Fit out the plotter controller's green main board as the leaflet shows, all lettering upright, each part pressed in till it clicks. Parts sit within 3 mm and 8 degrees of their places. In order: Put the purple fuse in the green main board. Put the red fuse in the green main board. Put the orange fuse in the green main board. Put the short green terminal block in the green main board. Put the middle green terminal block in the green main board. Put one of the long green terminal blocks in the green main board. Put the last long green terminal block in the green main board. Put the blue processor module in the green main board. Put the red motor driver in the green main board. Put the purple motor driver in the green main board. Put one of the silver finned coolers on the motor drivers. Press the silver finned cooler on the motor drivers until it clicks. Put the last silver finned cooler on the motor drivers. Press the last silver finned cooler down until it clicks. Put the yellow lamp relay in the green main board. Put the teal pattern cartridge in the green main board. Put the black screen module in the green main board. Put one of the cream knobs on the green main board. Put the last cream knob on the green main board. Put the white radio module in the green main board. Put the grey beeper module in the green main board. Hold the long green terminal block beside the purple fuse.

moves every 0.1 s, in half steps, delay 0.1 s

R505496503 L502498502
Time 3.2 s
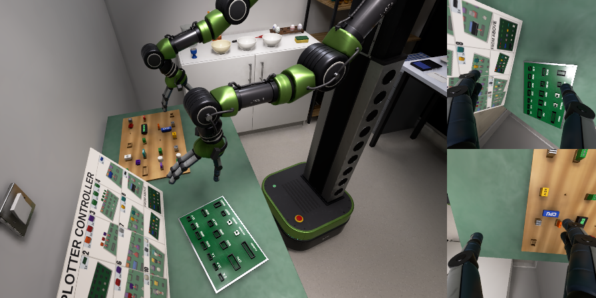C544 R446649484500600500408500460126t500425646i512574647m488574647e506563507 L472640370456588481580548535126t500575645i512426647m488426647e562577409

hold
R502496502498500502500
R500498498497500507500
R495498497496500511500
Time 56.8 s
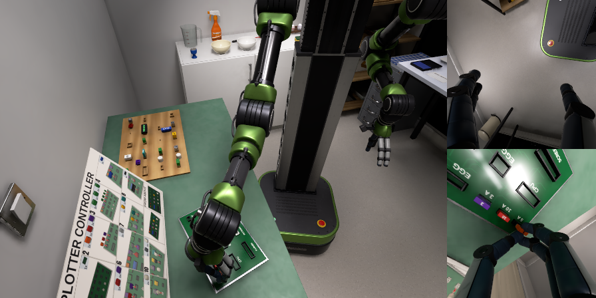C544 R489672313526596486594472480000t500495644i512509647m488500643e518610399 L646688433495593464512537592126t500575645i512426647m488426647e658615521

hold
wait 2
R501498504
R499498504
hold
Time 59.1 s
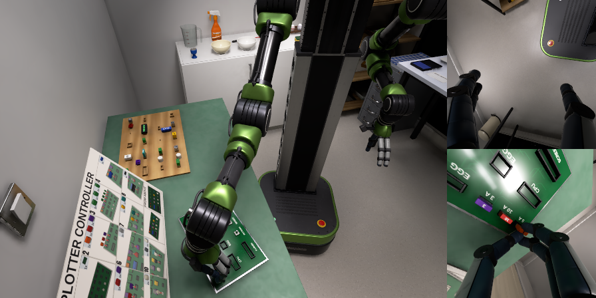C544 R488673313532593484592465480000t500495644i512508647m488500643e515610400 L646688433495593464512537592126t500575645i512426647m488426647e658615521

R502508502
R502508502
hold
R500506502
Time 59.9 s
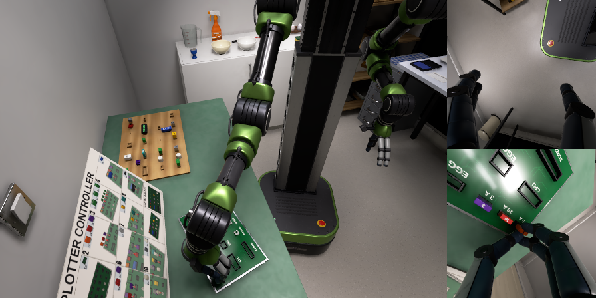C544 R488674313532593484592465480000t500495644i512508647m488500643e515609400 L646688433495593464512537592126t500575645i512426647m488426647e658615521

hold
R501508504
R503512504
R503516504
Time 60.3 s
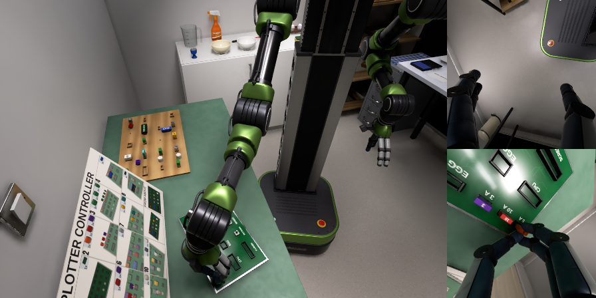C544 R488674313532593484592465480000t500495644i512508647m488500643e515609400 L646688433495593464512537592126t500575645i512426647m488426647e658615521

R503520504
R501524504
R501526504
R501530504
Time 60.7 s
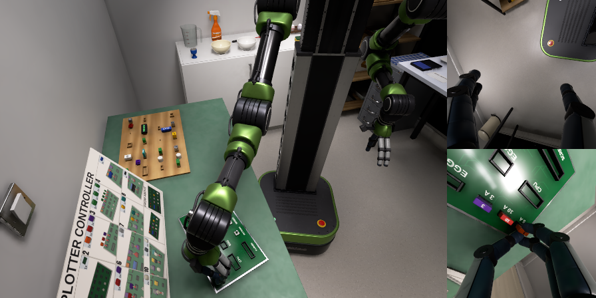C544 R488675313532593483592465480000t500496644i512509646m488500643e515609399 L647688433495593464512537592126t500575645i512426647m488426647e658615521

R503528504t500520488i500478490
hold
R500502500
R502500500
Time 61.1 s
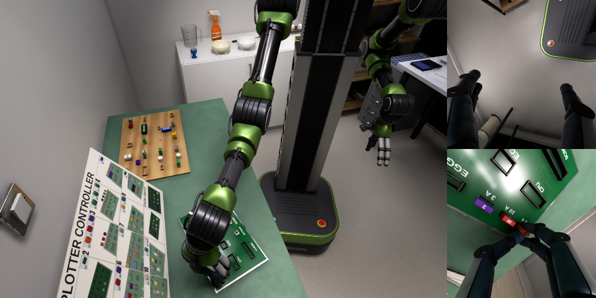C544 R487676313532593483592465480000t500498642i512510647m488501643e515608399 L647688433495593464512537592126t500575645i512426647m488426647e658615521

hold
R502500502
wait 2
R505500503t500514493i500483493m500492496
R505498503t500504498i500495498m500498499
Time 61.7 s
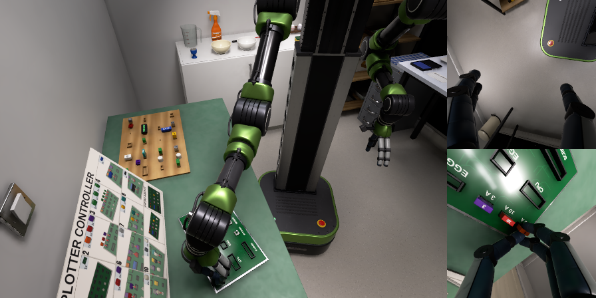C544 R488675313532593484592465480000t500497643i512510647m488501643e515609399 L646688433495593464512537592126t500575645i512426647m488426647e658615521

R507498503t500499500i500501500m500501500
R509500502t500498500i500502500m500502500
Rt500497500i500503500m500503500
Rt500496500i500504499m500505500
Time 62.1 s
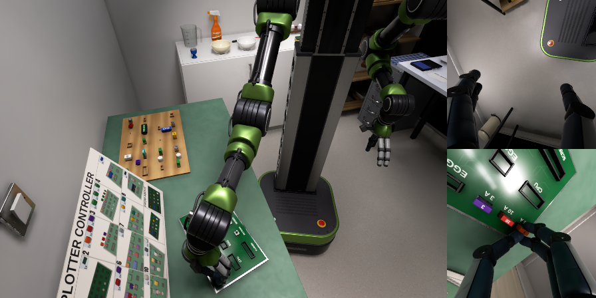C544 R488675313532593484592465480000t500495643i512512648m488502644e515609400 L646688433495593464512537592126t500575645i512426647m488426647e658615521

Rt500491501i500505499m500509502
Rt500489502i500503499m500509502
Rt500488504i500501500m500508503
R500502502t500490504
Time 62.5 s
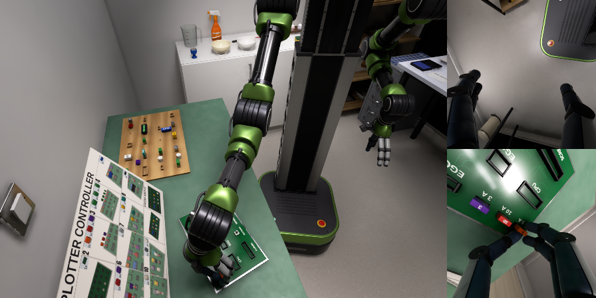C544 R489675313532593484592465480007t500489643i512516647m488510645e516610400 L646688433495593464512537592126t500575645i512426647m488426647e658615521

Rt500498501i500499500
hold
R500494502t500501500m500501500 L500496502
R500482502e500480498 L500482502e500484498
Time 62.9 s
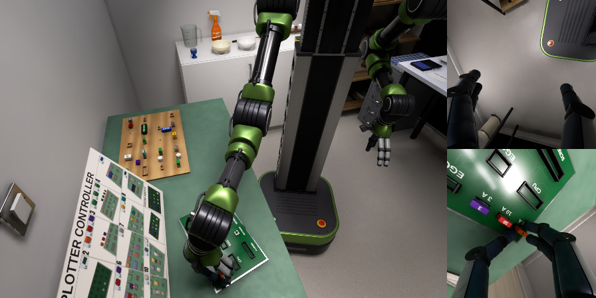C544 R489675313532593484592465480015t500483645i512515647m488514647e516610400 L646688433495593464512537592126t500575645i512426647m488426647e658615521

R500462502e500462500 L500464502e500464500
R500444502e500446498 L500446502e500448500
R500434502e500442500 L500438502e500444500
R500434502e500442500 L500436502e500444500
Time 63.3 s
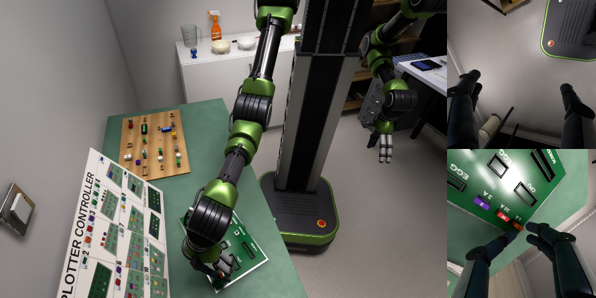C544 R489670313532593484592465480015t500483646i512515647m488515647e516605400 L646682433495593464512537592126t500575645i512426647m488426647e658610521

R502442502e500442498 L502444502e500446498
R502458502e500448498 L502460502e500454498
hold
hold
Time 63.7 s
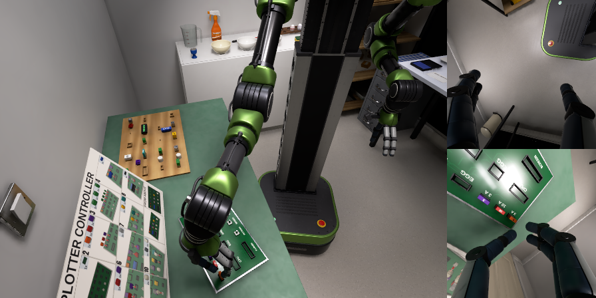C544 R489661313532593484592465480015t500483646i512515647m488515647e516596400 L646674433495593464512537592126t500575645i512426647m488426647e658601521

R500496502
hold
hold
hold
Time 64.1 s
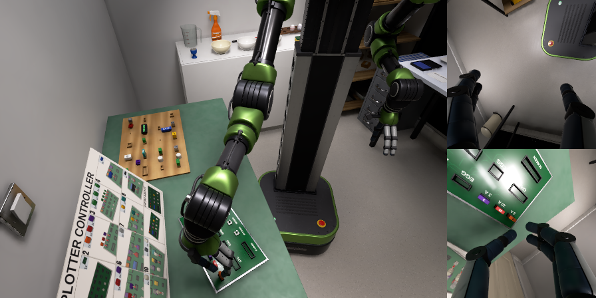C544 R489661313532593484592465480015t500483646i512515647m488515647e516595400 L646673433495593464512537592126t500575645i512426647m488426647e658600521

R498488509
R491478518498500502500t500497500i500503500m500503500
R478474543
R463480569499502504500t500498500m500503500
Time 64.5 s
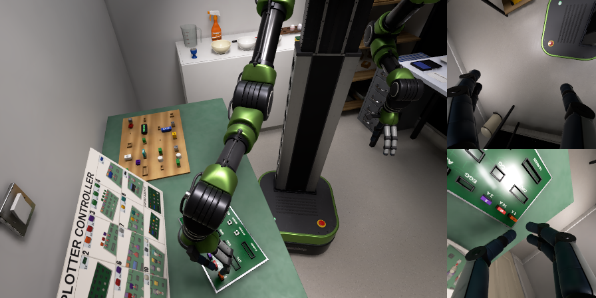C544 R488659314531594483592466480017t500482646i512516647m488516647e516596401 L647673433495593464512537592126t500575645i512426647m488426647e657600521

R445488601499502504500
R431494624499502504500
R420498641499502504500
R416500650
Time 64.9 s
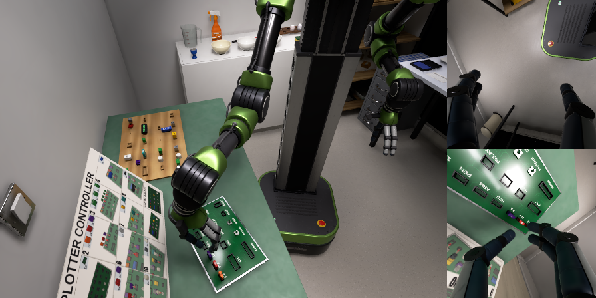C544 R478657330529594482592468479021t500481646i512518647m488518647e515606412 L647673433495593464512537592126t500575645i512426647m488426647e657600521

R415502654
R413504654500502502500
R413504654501502504500
R413504654499502504500
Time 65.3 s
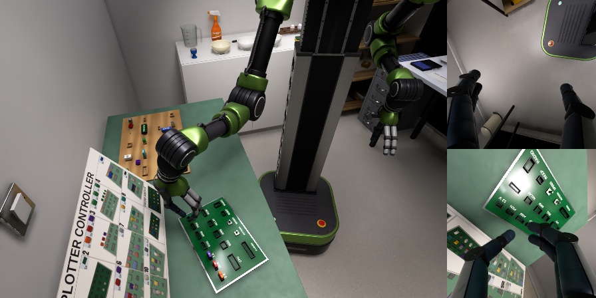C544 R464658354527594481593469479021t500481646i512518647m488518647e514616428 L646673433495593464512537592126t500575645i512426647m488426647e657600521

R413504656
R413506656499500504500
R413506656
R413506654501502504500
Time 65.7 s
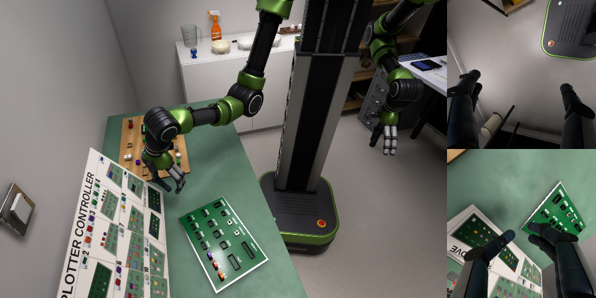C544 R450659378526595480593470478021t500481646i512518647m488518647e513621442 L646673433495593464512537592126t500575645i512426647m488426647e657600521

R413506654501502504500
R415506654501502504500
R413506654
R413506654501502504500
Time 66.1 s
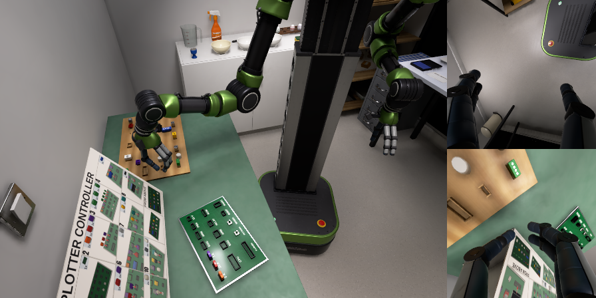C544 R435660403524595480593472478021t500481646i512518647m488518647e511623451 L646673433495593464512537592126t500575645i512426647m488426647e657600521

R413506654499502504500
R413506654
R415506652499502506500
R416506650
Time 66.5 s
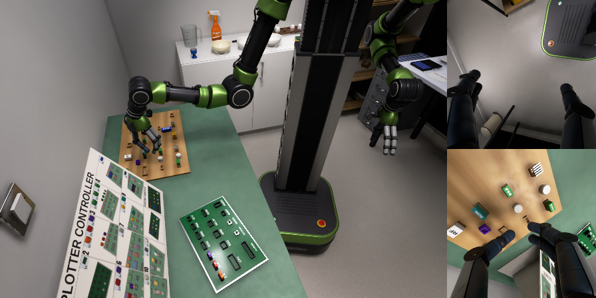C544 R420661427522595479593473477021t500481646i512518647m488518647e507622458 L646673433495593464512537592126t500575645i512426647m488426647e657600521

R424508638499502506500
R431508624501502506500
R448516596499502506500
R463522569
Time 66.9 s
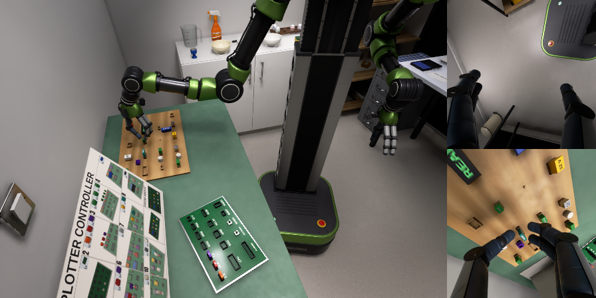C544 R408663449520596478594475476021t500481646i512518647m488518647e499619464 L646673433495593464512537592126t500575645i512426647m488426647e657600521

R481522538
R491518518501500504500
hold
hold
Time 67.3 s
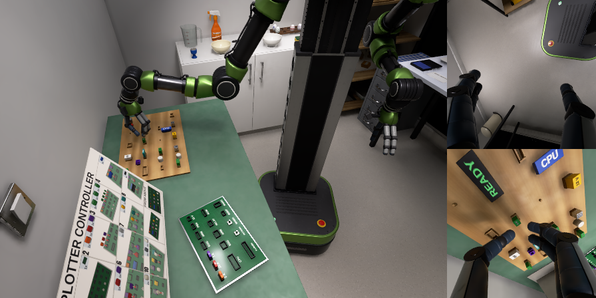C544 R404666456518596478594477476021t500481646i512518647m488518647e496618467 L646673433495593464512537592126t500575645i512426647m488426647e657600521

hold
hold
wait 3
R504498497
hold
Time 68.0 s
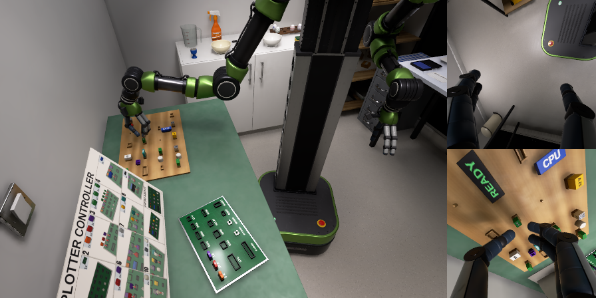C544 R404667456517596478594478476021t500481646i512518647m488518647e497618467 L646673433495593464512537592126t500575645i512426647m488426647e657600521

hold
hold
hold
R500508500500502500500
R500516498
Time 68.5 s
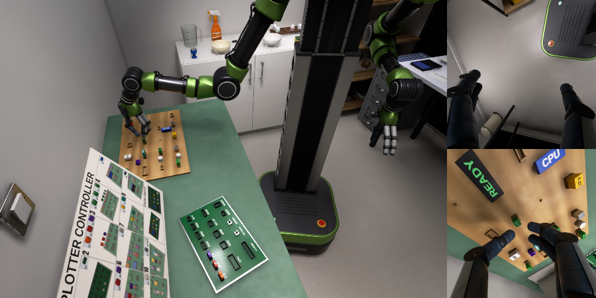C544 R404667456517596478594478476021t500481646i512518647m488518647e497619467 L646673433495593464512537592126t500575645i512426647m488426647e657600521

R500522498500504500500
R500524498
R500528500
R500530500t500505500i500495500m500496500
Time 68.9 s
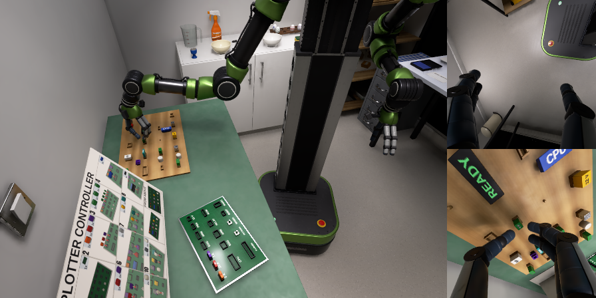C544 R404670455517596477594477474021t500481646i512518647m488518647e497618467 L646673433495593464512537592126t500575645i512426647m488426647e657600521

R502526500m500495500
R502518500t500505500i500495500m500495500
R502510500t500505500i500494500m500495500
Rt500505500i500495500m500495500
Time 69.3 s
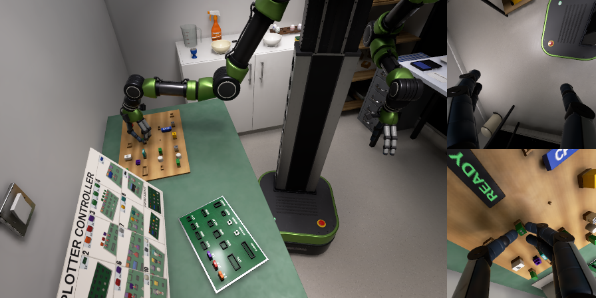C544 R404674455517596477594477474011t500486646i512514647m488514647e497618467 L646673433495593464512537592126t500575645i512426647m488426647e657600521

Rt500505500i500494500m500495500
Rt500500499i500499500m500495500
R502500500t500499499i500499499m500495500
Rt500504498i500495498m500499499
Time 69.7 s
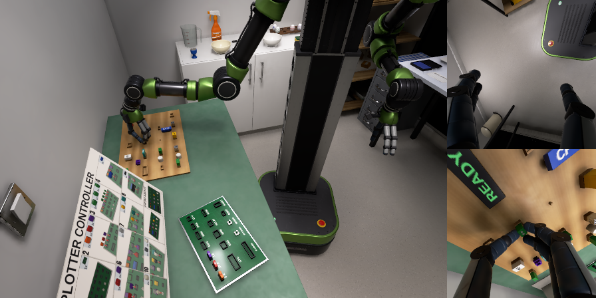C544 R404675455517596478594477474005t500488646i512512648m488508647e497618467 L646673433495593464512537592126t500575645i512426647m488426647e657600521

Rt500510497i500492497m500496498
Rt500514495i500488496m500494496
Rt500514495i500487495m500493497
Rt500511495i500485494
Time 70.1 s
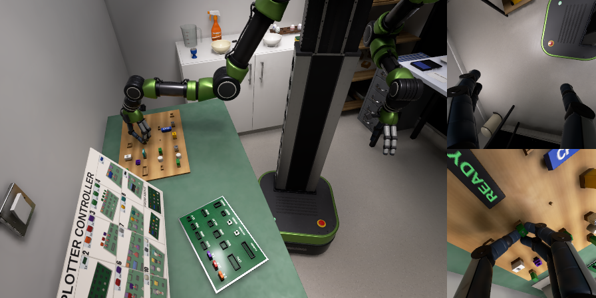C544 R404675455517596478594477474000t500491645i512512648m488503644e497619467 L646673433495593464512537592126t500575645i512426647m488426647e657600521

hold
hold
R502482500t500516492i500479491m500493496
R504462497t500521488i500475488m500489494
R511438483500498500500
